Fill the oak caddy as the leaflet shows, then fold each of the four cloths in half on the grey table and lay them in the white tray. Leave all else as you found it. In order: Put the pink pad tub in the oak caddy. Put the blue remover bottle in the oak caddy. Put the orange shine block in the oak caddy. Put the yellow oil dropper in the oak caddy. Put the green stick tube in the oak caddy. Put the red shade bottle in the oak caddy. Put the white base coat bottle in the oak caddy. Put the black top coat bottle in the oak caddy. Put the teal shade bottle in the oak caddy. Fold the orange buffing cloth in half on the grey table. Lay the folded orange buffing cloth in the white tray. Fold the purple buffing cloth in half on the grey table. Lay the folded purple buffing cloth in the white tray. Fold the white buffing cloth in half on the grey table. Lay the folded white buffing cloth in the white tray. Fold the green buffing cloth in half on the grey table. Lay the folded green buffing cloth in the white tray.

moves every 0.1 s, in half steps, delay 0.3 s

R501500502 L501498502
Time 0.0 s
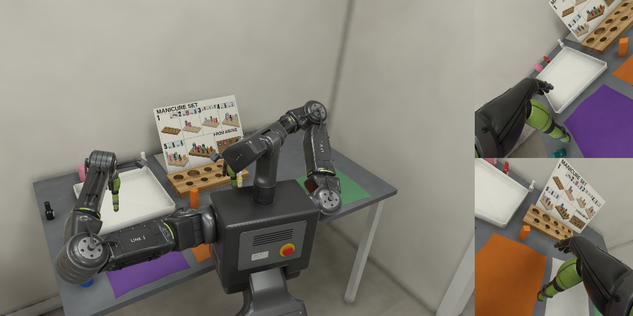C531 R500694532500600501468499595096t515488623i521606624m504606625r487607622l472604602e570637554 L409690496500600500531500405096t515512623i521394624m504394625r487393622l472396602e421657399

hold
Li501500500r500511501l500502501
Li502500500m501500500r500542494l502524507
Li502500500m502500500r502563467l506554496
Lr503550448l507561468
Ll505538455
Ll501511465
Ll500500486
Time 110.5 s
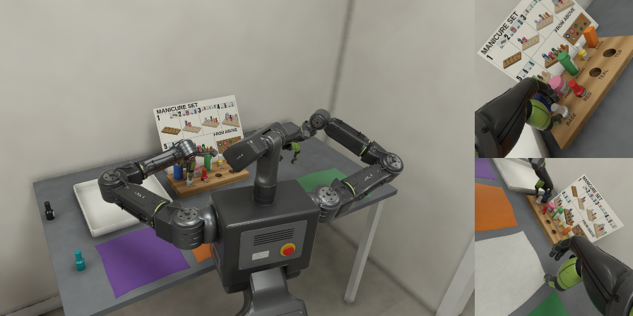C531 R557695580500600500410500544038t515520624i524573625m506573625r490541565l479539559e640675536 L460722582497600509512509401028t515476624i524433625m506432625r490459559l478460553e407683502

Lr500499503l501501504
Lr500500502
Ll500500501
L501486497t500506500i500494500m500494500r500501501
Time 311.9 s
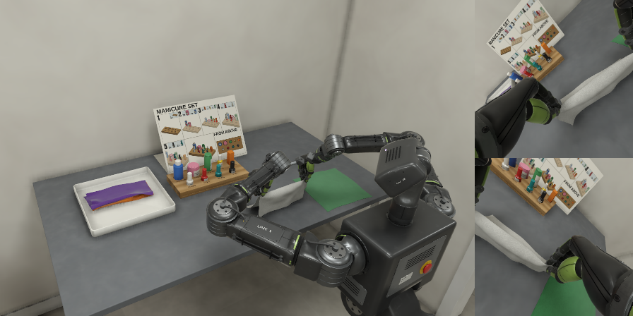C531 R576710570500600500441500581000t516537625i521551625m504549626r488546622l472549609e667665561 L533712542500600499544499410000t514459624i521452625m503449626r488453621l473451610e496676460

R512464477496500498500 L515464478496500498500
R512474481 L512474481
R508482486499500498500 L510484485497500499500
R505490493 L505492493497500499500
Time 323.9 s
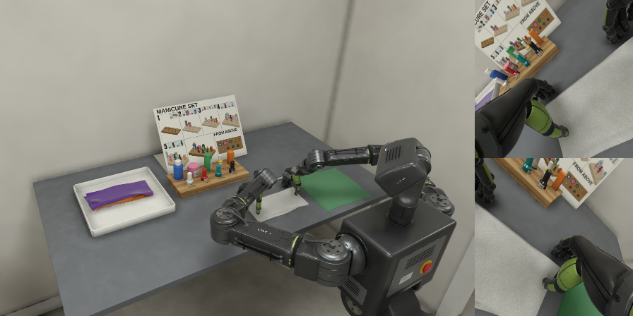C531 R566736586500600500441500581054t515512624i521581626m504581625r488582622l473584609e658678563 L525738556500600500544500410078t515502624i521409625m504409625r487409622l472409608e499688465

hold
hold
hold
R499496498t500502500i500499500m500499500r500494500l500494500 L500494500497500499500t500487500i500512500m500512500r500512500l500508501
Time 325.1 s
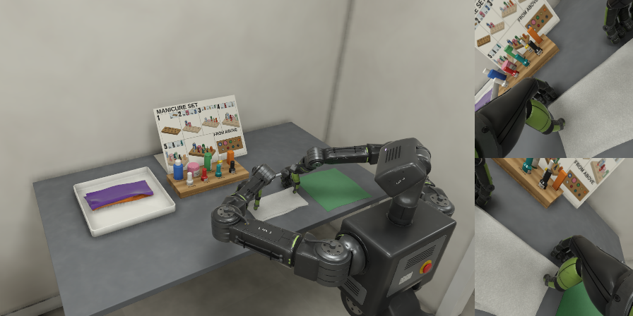C531 R565735587501600498441503581042t515520624i521576625m504578625r488575622l473577609e657678563 L524737557502600495544495410048t515484624i521421625m504421625r488423622l472421609e500687467

R502502499 Lt500503501i500499501
L500500500
R501500497 Lt500504500
hold
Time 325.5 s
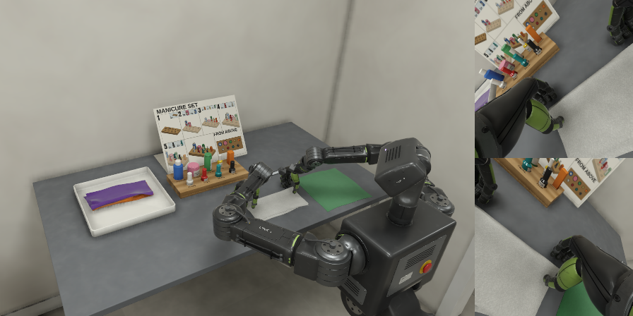C531 R565735587502600497441504581043t515518624i521576625m504577625r488577622l472579609e656678563 L523738559503600493544493410042t515481624i521424625m504423625r488425622l472424609e501688469

hold
Rt500505500i500495500m500495500r500495500l500496500 Lt500495500i500506500m500505500r500505500l500505500
hold
Ri500495500m500495500r500495500l500496500 Li500506500m500505500r500505500l500505500
Rt500504500i500494500m500495500r500495500l500496500 Lt500496500i500506500m500505500r500505500l500505500
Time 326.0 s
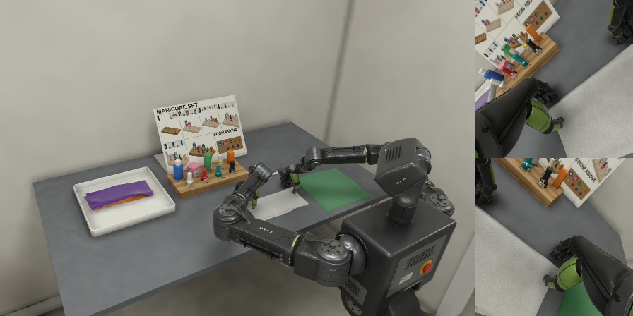C531 R565736587502600497441504581043t515518624i521576625m504576625r488577622l472579609e656678563 L523738559503600494544493410044t515483624i521424626m504424625r488423622l472422609e501688469

Ri500494500m500496500r500495500l500496500 Lt500496500i500506500m500505500r500505500l500505500
Rt500503500i500493499m500495500r500495500l500495500 Lt500496500i500507500m500505500r500505500l500505500
Rt500504500i500493499m500495500r500495500l500495500 Lt500496500i500506500m500505500r500505500l500505500
Ri500494500m500495500r500495500l500495500 Lt500496500i500507500m500505500r500505500l500505500
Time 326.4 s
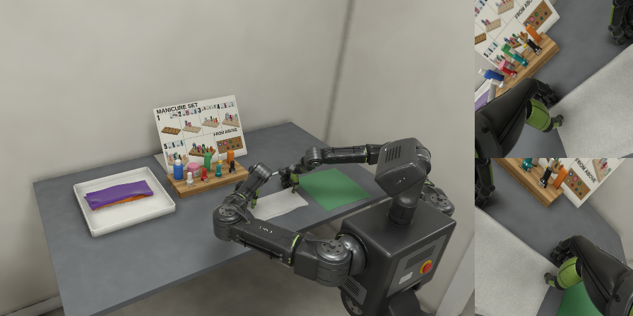C531 R565736587502600497441504581034t515523624i521573626m504570625r488571622l472574609e656678563 L523738559503600494544493410032t515477624i521431626m504430625r488429622l472428609e501688469

Rt500504500i500496500m500495500r500495500l500494500 Lt500496500i500507500m500505500r500505500l500506500
Rt500504500i500495500m500495500r500495500l500494500 Lt500496500i500507499m500505500r500505500l501506500
Rt500504500i500494500m500495500r500495500l500494500 Lt500496500i500507499m500505500r500505500l501506500
Rt500504500i500494500m500495500r500495500l500494500 Lt500495500i500506500m500505500r500505500l500506500
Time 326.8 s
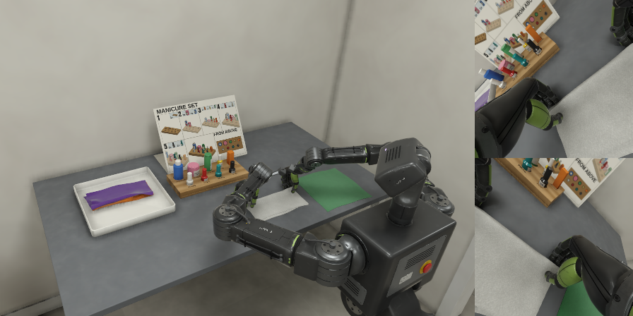C531 R565736587502600497441504581023t515527624i521566625m504564625r488564622l472568609e656678563 L523738559503600494544493410020t515472624i521439626m504437625r488436622l472435609e501688469

Rt500505500i500493499m500495500r500495500l500494500 Lt500495500i500505500m500505500r500505500l500505500
Rt500505500i500492499m500495500r500495500l501494500 Lt500495500i500506499m500505500r500505500l500505500
Rt500505500i500494500m500495500r500495500l501494500 Lt500494500m500505500r500505500l500506500
Rt500506500i500495500m500495500r500494500l500494500 Lt499493500m500506500r500506500l500506500
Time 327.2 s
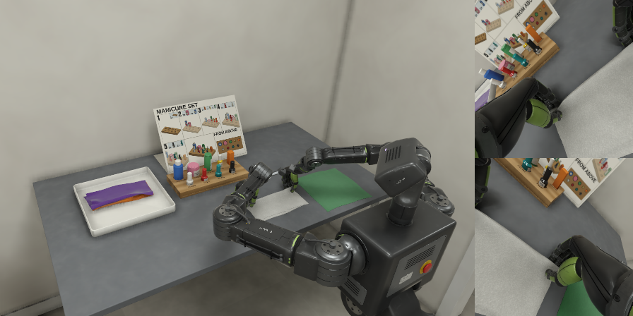C531 R565736587502600497441504581013t515531624i521562626m504558625r488558622l472560610e656678563 L523738559503600494544493410008t515468624i521447626m504443625r488442622l472442609e501688469

Rt500507500i500495500m500495500r500494500l500495500 Lt499497499m500506499r500506500
Rt500507499i500494499m500495500 L501500497t500492498m500503499
Rt500509499i500494498 Lt500484495i499509497m501504497
Rt500511497m500497498 Lt501478493i499512496m501505497
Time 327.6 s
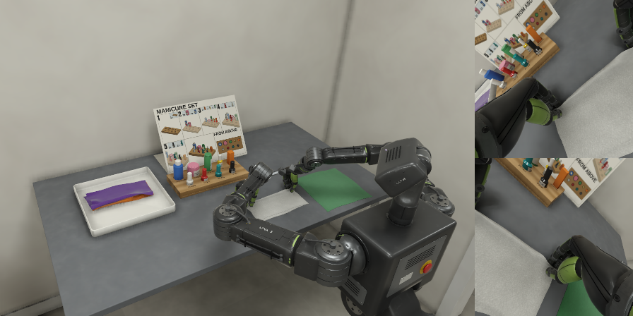C531 R565736587503600496441504581002t515535625i521554626m504551625r488551622l472552610e656678563 L523738559503600494544493410003t516466626i521449626m504448626r487449622l472449610e501688469

Rt501519494i499491497m500496497 Lt502476492i498513495m501506497
Rt502524491i499488496m501494497
Rm501494497
hold
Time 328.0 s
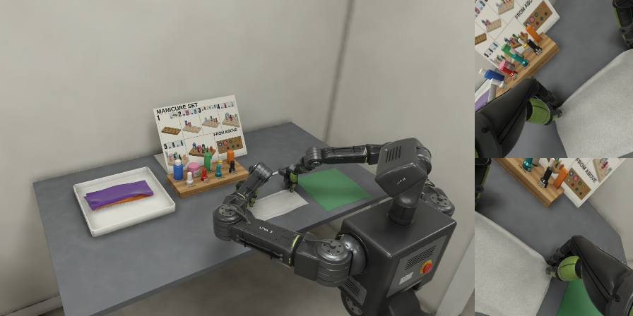C531 R565736587502600496441504581000t515536626i521551626m504549626r488547622l472549610e656678563 L523738559503600494544493410002t516465626i522449626m504448626r487453622l472451609e501688469

Rm500493497
hold
hold
Rt501523491i497488495
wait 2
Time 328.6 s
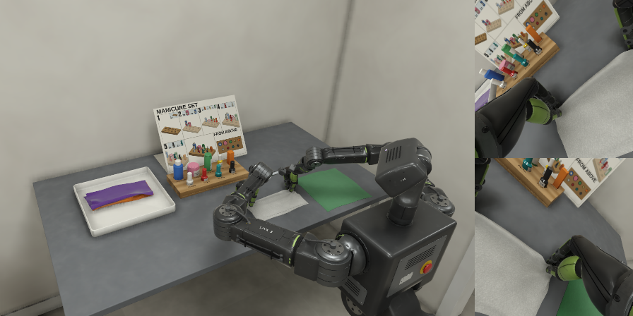C531 R565736587503600497441504581000t516538626i523551626m504548626r488547622l472549610e656678563 L523738559503600494544493410001t515465626i519450625m504448626r487453622l472451609e501688469

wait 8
R502486496t502525490i498486494 L502488496t502475490i500513494m500508496
R505472493m501493496 L503474494t502474490
R508458486e503492501 L508458486e494476494
R510448481500500500500e508472498 L511448480e493470492
R512446477e510464497 L512444477
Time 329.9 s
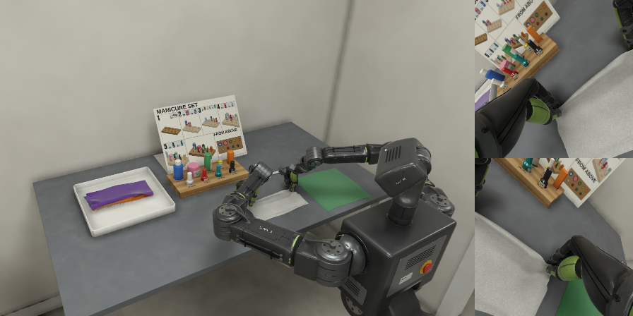C531 R565734587503600496441504581000t516539625i522551626m504548626r488547622l472549610e656678563 L523736558503600494544493410000t514463625i518450625m504449626r487453622l472451609e501687469

R513446474 L511446475
R512448472 L510448473i503514495
R511450471499500498500 L512450472500500500500
R511450471 L513452470
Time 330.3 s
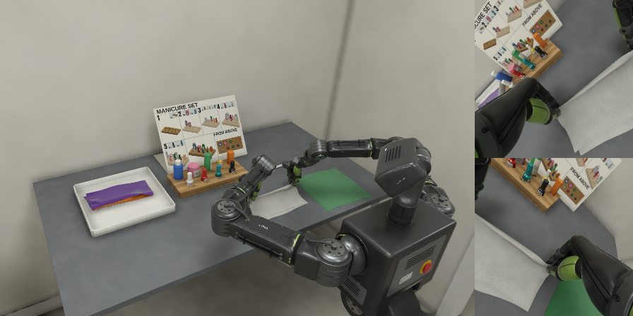C531 R567724583503600497441504581000t516539625i522551626m503548626r488547622l472549610e658672562 L525726554503600494544493410000t514462625i517449625m504450625r487453622l472451609e499682467

R510450469 L512450468503500501500
R508450470 L508450470
R504450470e500470493 L502448471
R493450476500500500500 L494450473500500500500
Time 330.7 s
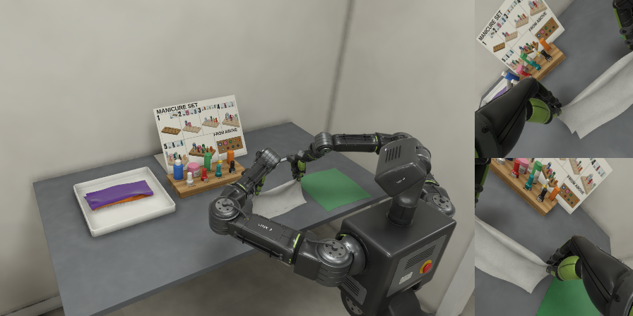C531 R569715577503600496441505581000t516539625i522551626m503548626r488547622l472549610e660667561 L527717549503600494544494410000t516461625i523450626m504451625r487453622l472451609e498677464

R485450481501500502500 L485450478
R479454484 L481454483501500502500
R480460486 L483460487
R487470489 L489470488
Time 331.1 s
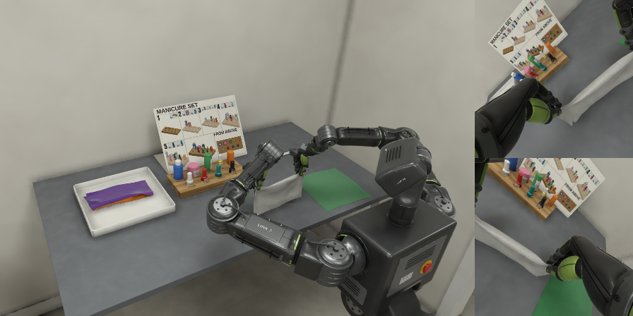C531 R569703571503600496441505581000t516539625i522551626m503548626r488547622l472549610e660661560 L527705543502600496544495410000t516461625i523450625m504451625r487453622l472451609e496673459

R492478493503500501500 L492478491
R496486498 L497488495e500492496
Le500494496
hold
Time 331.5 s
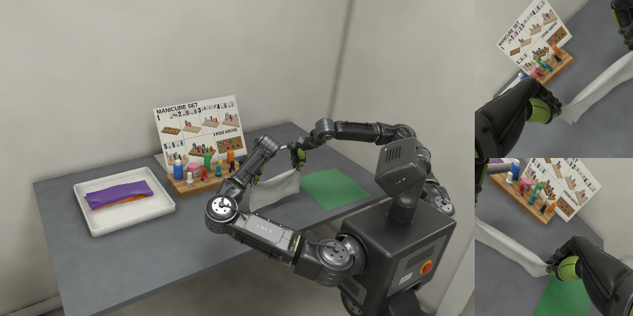C531 R565696568502600497441504581000t516539625i522551626m503548626r488547622l472549610e656658559 L523698540502600496544496410000t516461625i523450625m504451625r487453622l472451609e495670456

hold
hold
hold
hold
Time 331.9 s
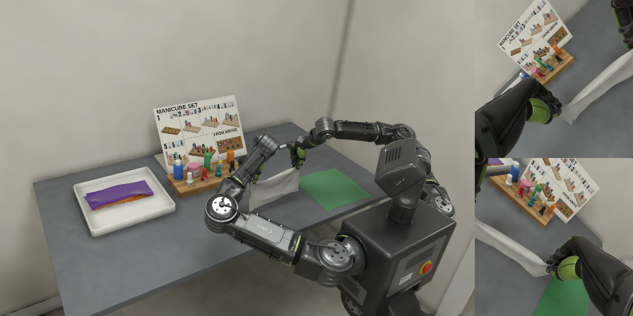C531 R565695568502600498441503581000t516539625i522551626m503548626r488547622l472549610e655657558 L523697540502600496544496410000t516461625i523450625m504451625r487453622l472451609e495669456

L503498501502500499500
hold
hold
hold
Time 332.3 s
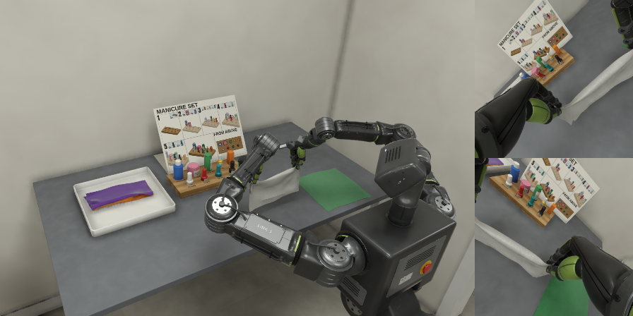C531 R565695568502600498441503581000t516539625i522551626m503548626r488547622l472549610e655657558 L523697540502600496544496410000t516461625i523450625m504451625r487453622l472451609e495669456

hold
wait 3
B500501500
B502505500
B504512500
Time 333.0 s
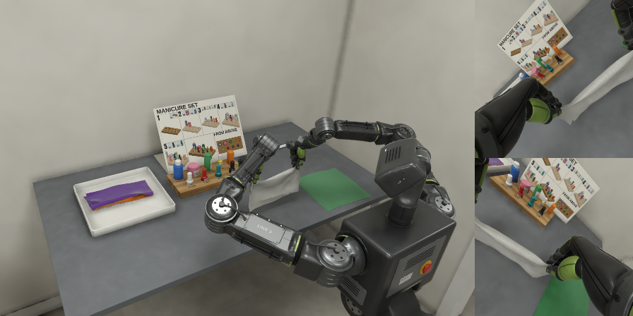C531 R565695568502600498441503581000t516539625i522551626m503548626r488547622l472549610e655657558 L523697540502600497544496410000t516461625i523450625m504451625r487453622l472451609e495669455

B507519500
L494500497500500500500 B510527500
B512534500
L498498497 B514540500
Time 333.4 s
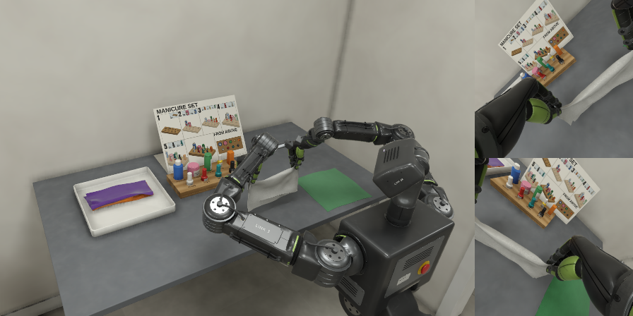C531 R562695568502600497441503581000t516539625i522551626m503548626r488547622l472549610e653657558 L520697540502600497544496410000t516461625i523450625m504451625r487453622l472451609e493669455

B516546500
B518551500
B520556500
B522560500
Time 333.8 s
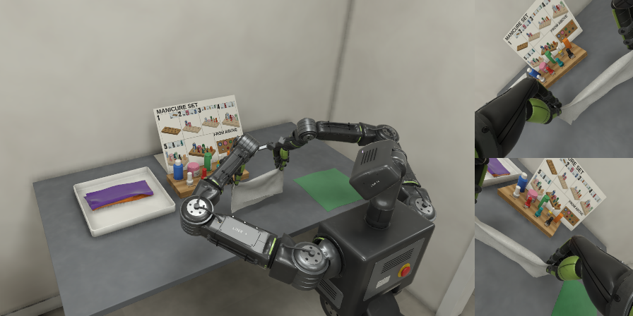C531 R546695564502600498441503581000t516539625i522551626m503548626r488547622l472549610e638657555 L504697536502600497544496410000t516461625i523450625m504451625r487453622l472451609e478669452

B523563500
B523565500
B523566500
B524567500
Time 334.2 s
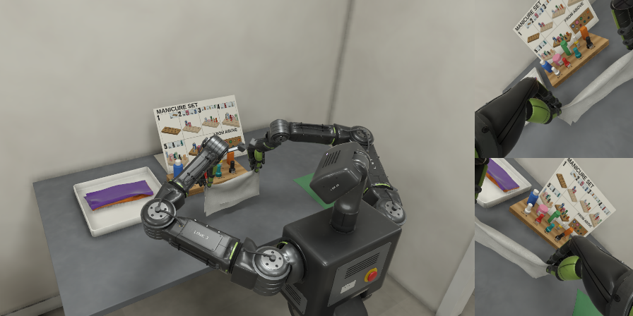C531 R520695559502600498441503581000t516539625i522551626m503548626r488547622l472549610e614657550 L478697531502600497544496410000t516461625i523450625m504451625r487453622l472451609e454669447

B524568501
B524567501
B523564500
B522561500
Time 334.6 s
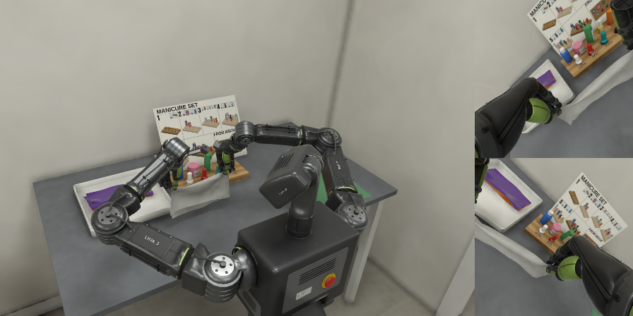C531 R494695553502600498441503581000t516539625i522551626m503548626r488547622l472549610e584657543 L452697525502600497544496410000t516461625i523450625m504451625r487453622l472451609e424669441

B521558500
B519554500
B517549500
B516544500
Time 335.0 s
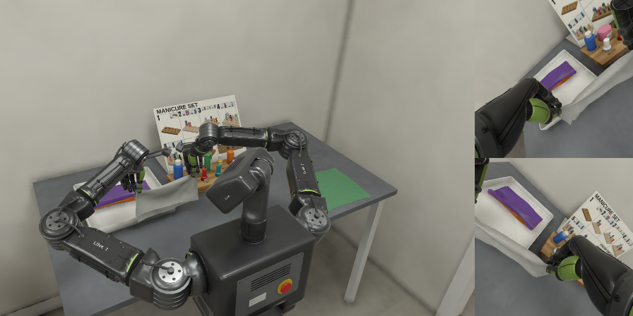C531 R461695547502600498441503581000t516539625i522551626m503548626r488547622l472549610e555657538 L419697519502600497544496410000t516461625i523450625m504451625r487453622l472451609e395669435

B514538500
B511531500
B508524500
B506516500
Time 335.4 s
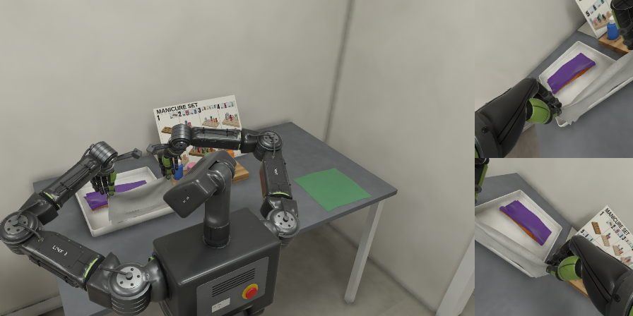C531 R439695542502600498441503581000t516539625i522551626m503548626r488547622l472549610e532657533 L397697514502600497544496410000t516461625i523450625m504451625r487453622l472451609e372669430

B503509500
hold
hold
hold
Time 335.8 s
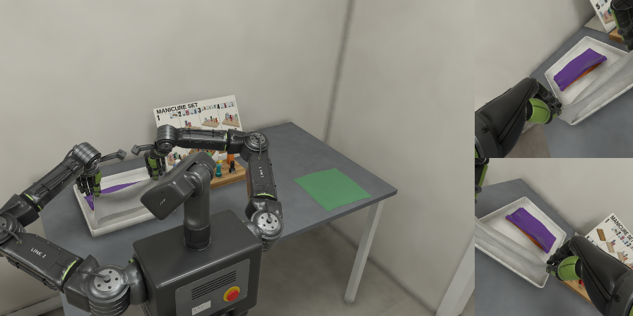C531 R429695540502600498441503581000t516539625i522551626m503548626r488547622l472549610e521657531 L388697512502600497544496410000t516461625i523450625m504451625r487453622l472451609e361669428

hold
hold
hold
hold
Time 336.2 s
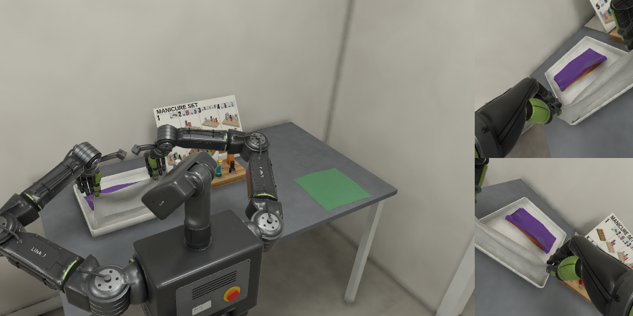C531 R430695540502600498441503581000t516539625i522551626m503548626r488547622l472549610e520657530 L388697512502600497544496410000t516461625i523450625m504451625r487453622l472451609e360669427

hold
hold
hold
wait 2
R505500509 L504500507
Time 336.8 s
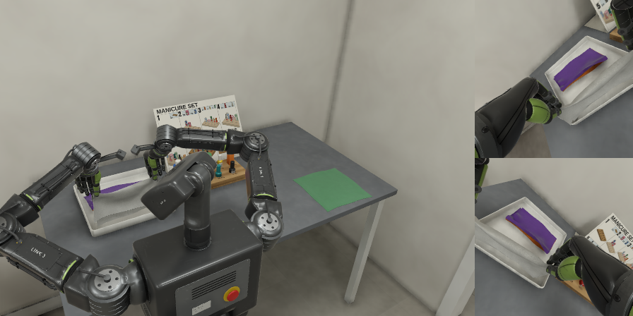C531 R430695540502600498441503581000t516539625i522551626m503548626r488547622l472549610e520657530 L388697512502600497544496410000t516461625i523450625m504451625r487453622l472451609e360669427

R507502517 L507502517
R510506525 L509504527
R512512528 L509508532
R510522522497500499500 L507520524
R505530509496500498500 L504530511497500499500
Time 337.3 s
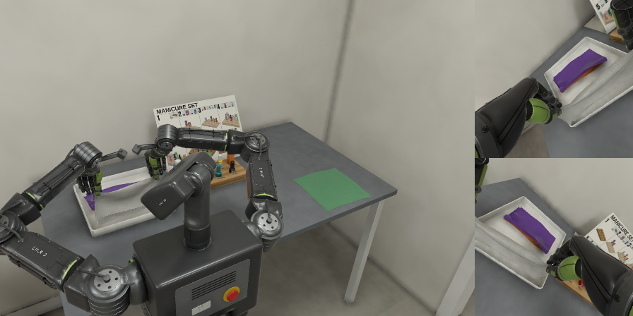C531 R430695543502600498441503581000t516539625i522551626m503548626r488547622l472549610e521658530 L388697514502600497544496410000t516461625i523450625m504451625r487453622l472451609e361669429

R502534496496500498500 L503534501
R504534491496500498500 L504534495496500498500
R502534496495500496500 L501536497494500497500
R497534506494500494500 L498534504494500497500
